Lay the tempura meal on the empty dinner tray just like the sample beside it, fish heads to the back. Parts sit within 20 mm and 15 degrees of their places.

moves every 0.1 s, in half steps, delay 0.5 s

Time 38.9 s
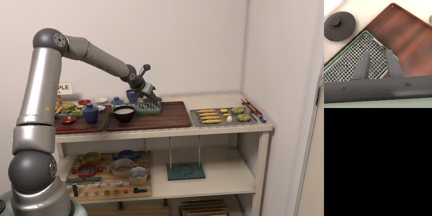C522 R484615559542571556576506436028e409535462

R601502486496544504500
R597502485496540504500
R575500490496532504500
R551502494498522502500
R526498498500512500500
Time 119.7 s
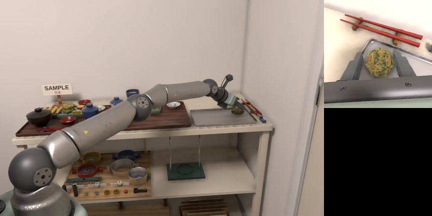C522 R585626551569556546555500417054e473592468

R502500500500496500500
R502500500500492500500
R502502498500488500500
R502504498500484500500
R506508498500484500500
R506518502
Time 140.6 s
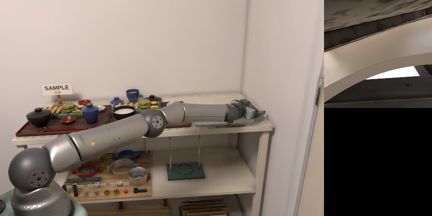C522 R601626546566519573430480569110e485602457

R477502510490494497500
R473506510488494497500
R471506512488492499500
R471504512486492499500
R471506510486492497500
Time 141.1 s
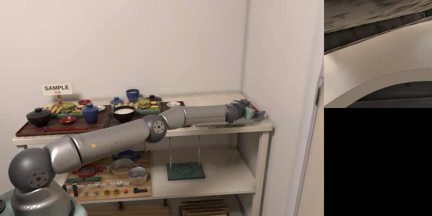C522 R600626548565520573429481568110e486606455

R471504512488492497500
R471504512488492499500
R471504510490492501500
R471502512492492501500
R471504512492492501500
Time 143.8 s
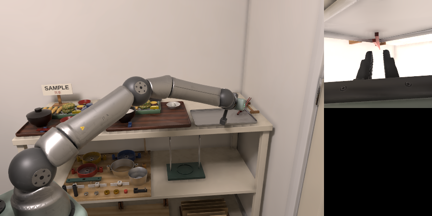C522 R581623541545547576414500551018e475575461

R504508504
R502506502
hold
hold
R500500500500500500486
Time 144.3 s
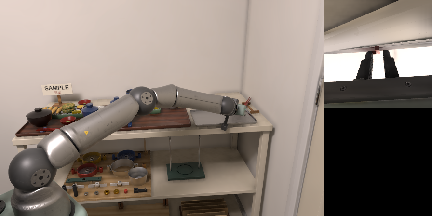C522 R584630546546543578414500551018e478583461

hold
hold
hold
R500498498
R498492496
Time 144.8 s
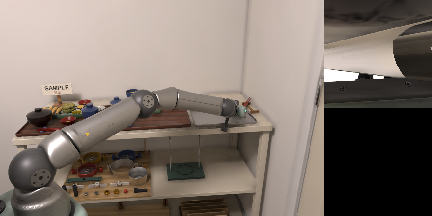C522 R584631546546542578414500551007e479585461

R496482494e490484505
R493468489
R489460485
R493470489
hold
hold
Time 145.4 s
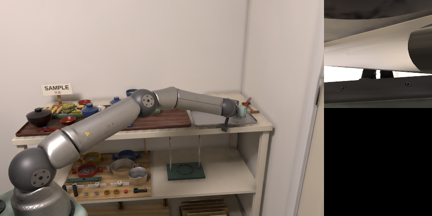C522 R584630546546542578414500551006e478583461

hold
R491492489498494500500
R478486478498486500500
R461488463498478502500
R447500454496472502500
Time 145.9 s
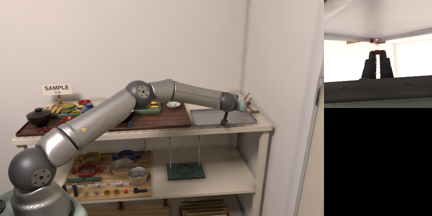C522 R583624543546543578414500551006e476578461

R442500449496468502500e491458481
R440502447494466502500
R440502445494466502500
R440502443496466502500
R440504443496466502500
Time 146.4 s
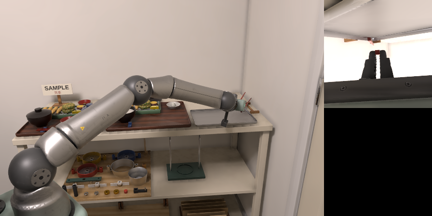C522 R578622539538544582409500542006e475571459

R444508448494468502500
R457522461496474502500e507500492
R474538476498484502500e510516501
R487536489498492502500
R496520496
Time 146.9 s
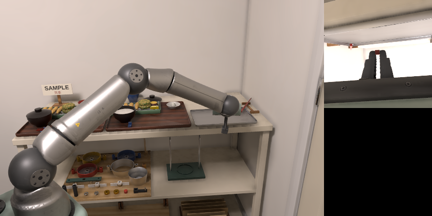C522 R560622522509548587400501510006e473559451

R500508500
R500504500500500500510
R500502500500500500506
hold
hold
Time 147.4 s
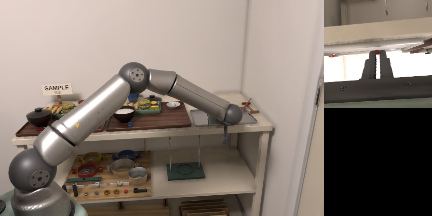C522 R552629515494550587400500493006e475560450

hold
hold
R500480500
R506464504500502500500
R528462524500514500500
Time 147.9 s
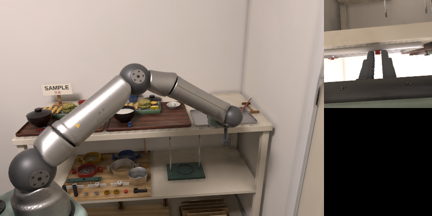C522 R552630515494550586400500493012e475561450

R551474546502526500506
R564486561502532498500
R571498566502536498500e504538530
R575502566502536500500e504550532
R575502564502536500500
R572504562502536498500
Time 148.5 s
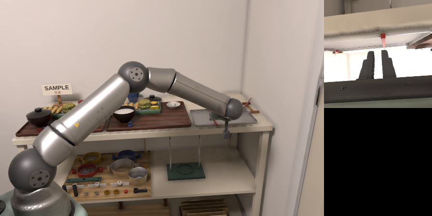C522 R558623520503549587400500503018e474560451

R568504557502536498500
R553502544502528498500
R536500529502518498500
R519500515502510498500
hold
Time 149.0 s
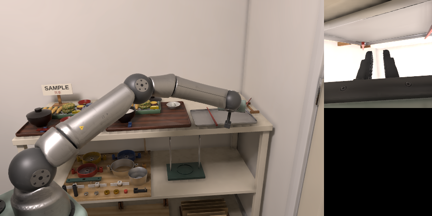C522 R577622537531549582406500535018e477574458

hold
hold
R504506506506498496500
R509512513513498493500
R515524517513500493500
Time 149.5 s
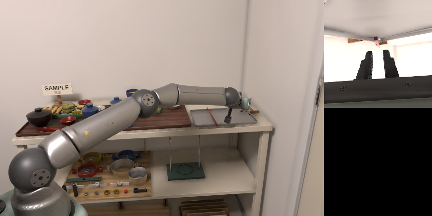C522 R586623545543547577413500549018e480585460

R514530521510500495500
R513526515
R505516510502500500496
R502508506
R502506502
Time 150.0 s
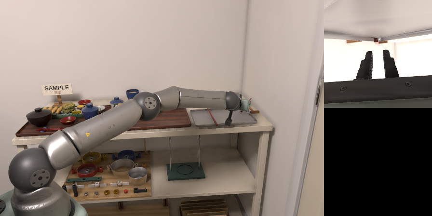C522 R587625547544540580412500548018e482589458

hold
hold
R500500500500500500486
hold
hold
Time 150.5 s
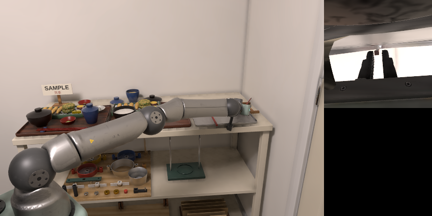C522 R589630550545538581412500548014e485599456

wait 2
R498492498
R496482494
R493468487
R491460483
R493470489
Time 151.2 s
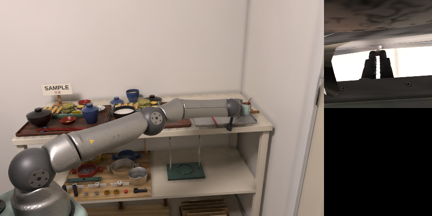C522 R589630550545538581412500548006e485599456

hold
R500502500
hold
hold
R489494489500492500500
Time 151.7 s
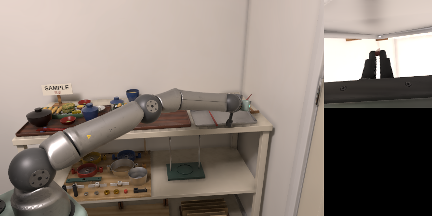C522 R588622547545537581413500548006e482589458

R476486474500484500500e488460497
R461488457500476500500e489446491
R446498446500468500500
R441500437500464500500
R439500437500462500500
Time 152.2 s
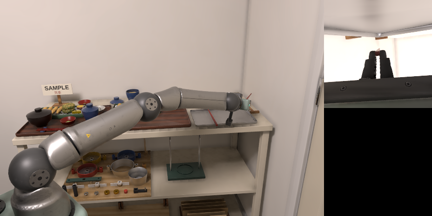C522 R587622546543538582411500546006e482585458

R441500437500462500500
R441502435500464502500
R441508435498464502500e506484478
R446516442498466500500e509496485
R463534459500476500500e513510489
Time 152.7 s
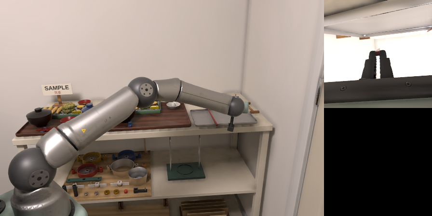C522 R572620531518537591402500519006e480570452

R480546476500486502500
R491538491
R498520496
R500510498
R502508500500500500510
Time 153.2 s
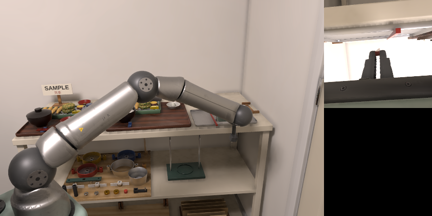C522 R559623517492537592400501491006e481566447

R502502500500500500506
R500500500
hold
hold
hold
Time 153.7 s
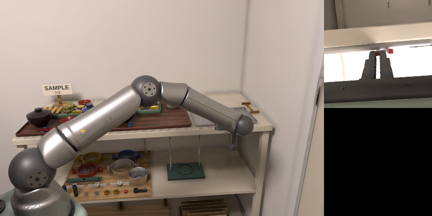C522 R557630515488537592401500487006e483569446

R500482500
R500460502496500500500
R497446510484500497500
R495442518470502496523
R492454523460502495500
R492472523456502495500
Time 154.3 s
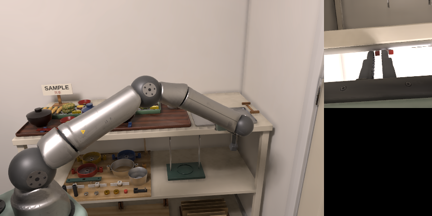C522 R557630515488537592401500487012e483569446

R492486523454502496500
R492490523454502494500
R492496523454502494500
R492496519458502497500
R495496516468502498500
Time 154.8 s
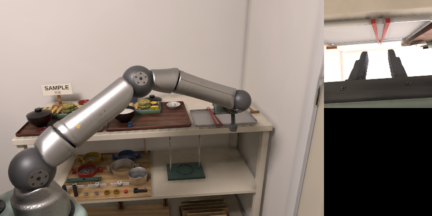C522 R556616519490559580401500488035e475562451

R497498508480500496500
R498500504490500499500
hold
R500500500500500500500
hold
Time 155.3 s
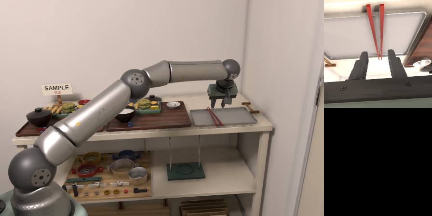C522 R554614524495587550401500490035e476570457

R500502502
R499516508
R499532514
R497546518
R496552520
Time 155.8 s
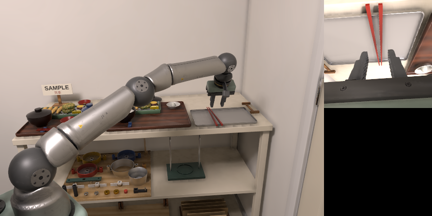C522 R553614525496590543400500490035e477573457

R498550522
R501546518
R499532512
R499518508500502500479
R500508504
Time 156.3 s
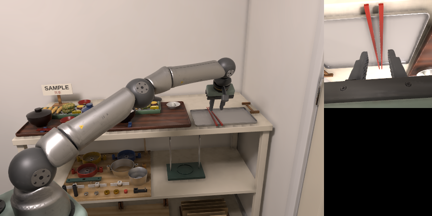C522 R553622528496590543400500490035e476577460

R500504502
hold
R500502500500500500486
R500500500
hold
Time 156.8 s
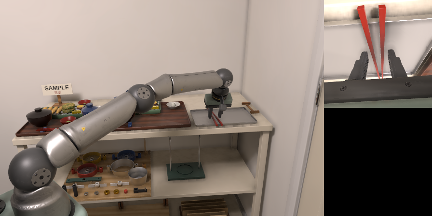C522 R553631532496590543400500491034e477581461

hold
hold
hold
hold
hold
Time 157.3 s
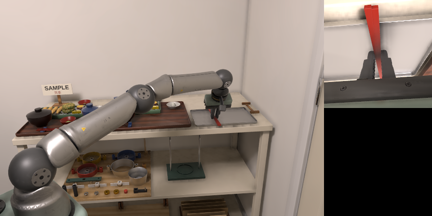C522 R553631532496590543400500491011e477581461

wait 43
R500494500
R500486500
R500476500
R500472500
R500480500
hold
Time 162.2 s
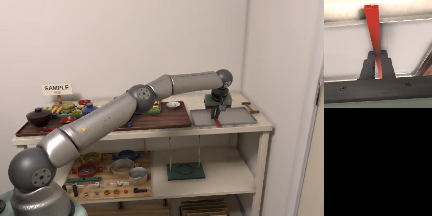C522 R553631532496590543400500491011e477581461

hold
hold
hold
hold
R494476496
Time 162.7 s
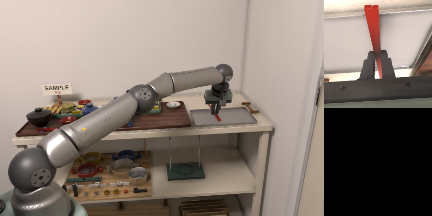C522 R553626532496590543400500491011e478581460

R486450493500496500500e482470503
R469426488500488498500e473450508
R455422487500480500500
R441434485502470502500
R439460487500464502500
R440478491500462502500
R440486493500462502500
R444494492500462500500
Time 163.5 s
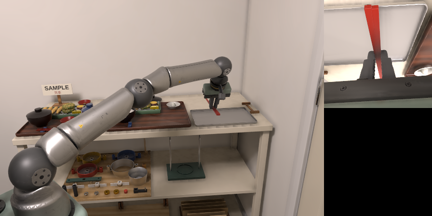C522 R549616531495590543401500487011e474574461

R442498492500462500500
R444500492500464502500
R444500494500464502500
R444500492500462502500e475490512
R444500492500462502500
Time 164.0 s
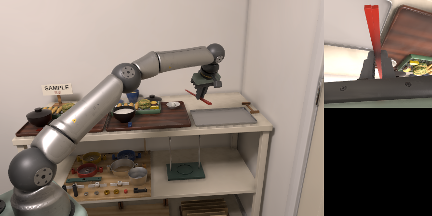C522 R533605528480589540410499456011e466562462

R446500492500462500500
R446500492500462500500
R446504492500462502500
R446506492500462502500
R446510492500464502500
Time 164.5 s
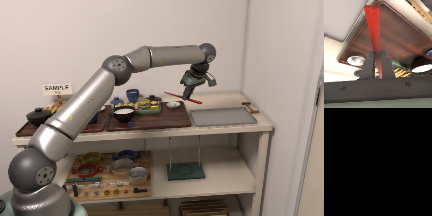C522 R516605525465589529435499424011e457555464

R447516490500464502500
R447524490502462500500
R448534492502462500500
R456546493500468502500
R464554493498474502500e477510518
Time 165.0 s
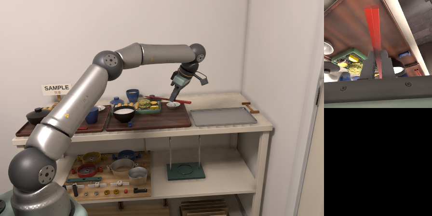C522 R501606523456589515466499406011e449551466

R474558494500482500500
R484558499500490500500
R494556500500496500500
R498552500500498498500
R500534500
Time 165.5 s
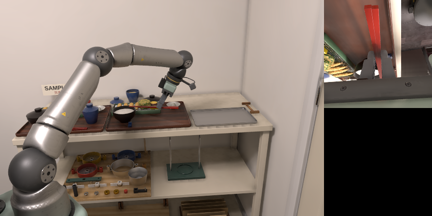C522 R487615521452588501499500400011e442550469

R500518500500500500500
R500508500
R500504500500500500510
R500502500500500500506
hold
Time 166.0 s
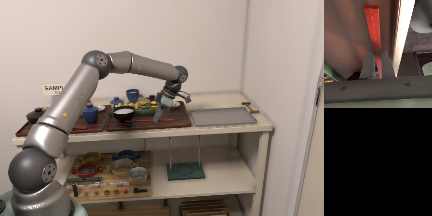C522 R484630520453588497506500400011e440553472

hold
hold
hold
R500476500
R496452502502498500500
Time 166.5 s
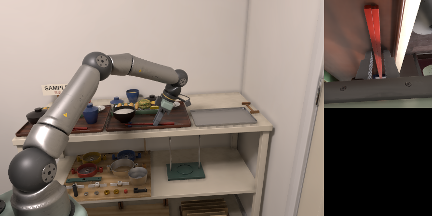C522 R484632520453588497506500400017e441554473

R483432511504492496500
R466426523506482494500e469472492
R445444540513470493500e456476497
R428470551519462491500e448478498
R419488556519458489500
R419498556519456487500
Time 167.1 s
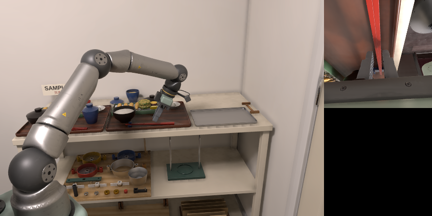C522 R484625520453588497508501400017e440552471

R419504560521456488500
R417500558521456488500
R417500558521456488500
R417502560521456488500
R419502560521458490500e455502507
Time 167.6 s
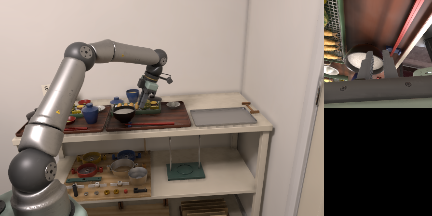C522 R463615535463593497544514411017e426545470

R417500560521458490500e455506509
R417500560521456488500
R417500560521456488500
R417500560521458488500
R417500560521458488540
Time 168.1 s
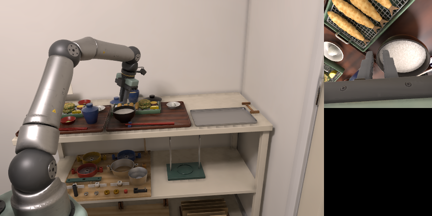C522 R440615551474597503578522442017e413543471

R417500560521456490540
R417500560521456490540
R417500562521456488521
R415500562521456488500e468538524
R417500560519458489500
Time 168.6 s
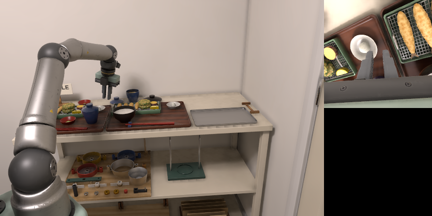C522 R417615568483598513597519483028e403547473

R419500556519462489500
R440500544517470491500
R458498529510478495500
R479498514506488498500
hold
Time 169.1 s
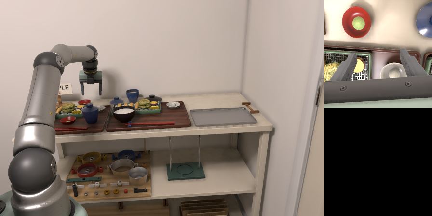C522 R394615584485596525596507528078e396556479

R500498500
hold
R500504502
R500516504
R497532508
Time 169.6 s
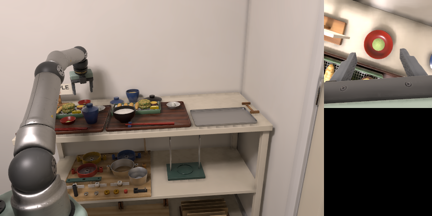C522 R384615591485594531589500545078e394563483

R495544512
R495554516
R495554516
R495546512
R495532510
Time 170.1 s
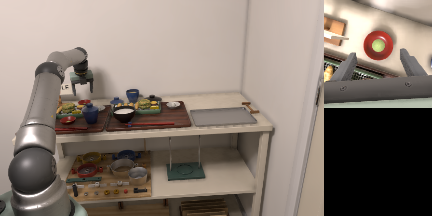C522 R383619592485594531590500545078e394564484

R498520506500500500497
R500510502
R500506500
hold
hold
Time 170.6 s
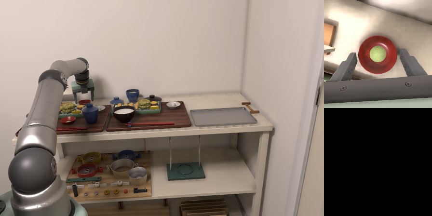C522 R382631596485594531590500545078e394573487

R500500500500500500497
hold
R500500500500500500497
hold
hold
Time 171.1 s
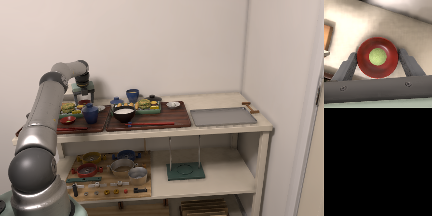C522 R382633596485594531590500545075e394573488

R500494500
R500486500
R500474500500500500497
R500470500
R500480502
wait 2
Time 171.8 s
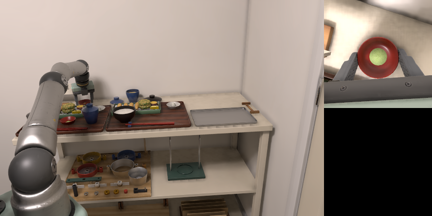C522 R382632596485594531590500545070e394573488

hold
R500476494
R505450488
R522432476
R545432465
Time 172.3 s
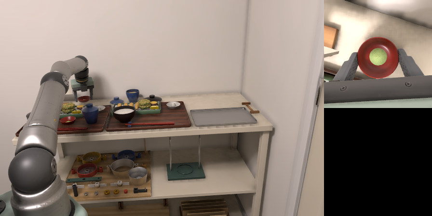C522 R382627596485594531590500545070e394574488

R568448455e509416457
R582478448
R590494447
R594498447
R592500449
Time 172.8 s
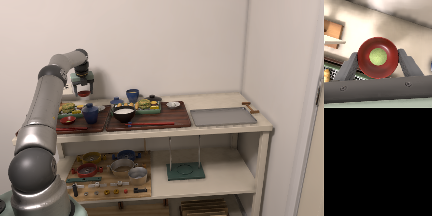C522 R387614591485594531590500544070e396562483

R592500447
R594500447
R594498449e532472472
R592500449e530478474
R592500447
